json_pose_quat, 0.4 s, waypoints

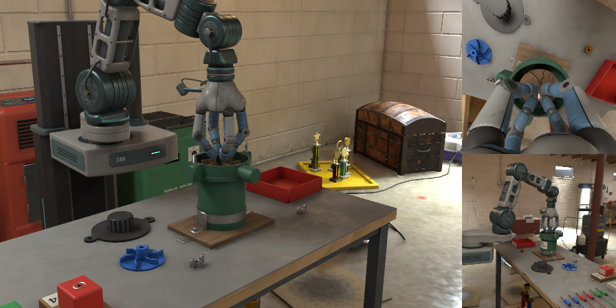R 558 32 179, 0 0 -100, 33 95 0, 16, tips 0 -18 156, 18 0 157, 0 18 156, -17 0 157. Base. Camera 1438 -670 486, -74 62 -27, 64 77 0
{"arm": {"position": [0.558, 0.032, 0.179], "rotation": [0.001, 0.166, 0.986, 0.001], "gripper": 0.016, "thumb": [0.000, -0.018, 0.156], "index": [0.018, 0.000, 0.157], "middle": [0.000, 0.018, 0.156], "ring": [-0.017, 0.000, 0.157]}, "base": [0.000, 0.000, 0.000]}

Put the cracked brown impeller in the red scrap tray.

{"arm": {"position": [0.558, 0.032, 0.187], "gripper": 0.001, "thumb": [0.000, -0.006, 0.150], "index": [-0.004, 0.000, 0.145], "middle": [0.000, -0.002, 0.145], "ring": [0.005, 0.000, 0.144]}}
